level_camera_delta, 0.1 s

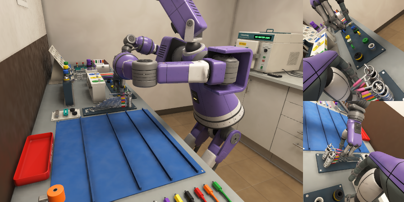R -170 295 1230, 0 100 0, -38 0 -92, 28, tips 15 25 125, 24 68 125, 6 68 125, -10 40 66. L -168 372 1051, 0 100 -1, 38 -1 -93, 14, tips 15 -30 124, 24 -60 125, 6 -57 125, -10 -43 56. Base. Camera 462, 1 37 93, 100 -3 0

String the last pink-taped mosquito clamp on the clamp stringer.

R500500500500500500501t500500500i500499500m500500500r500500500 L501506499501498499486t501490498i499506498m500503499r500500500 B500500500
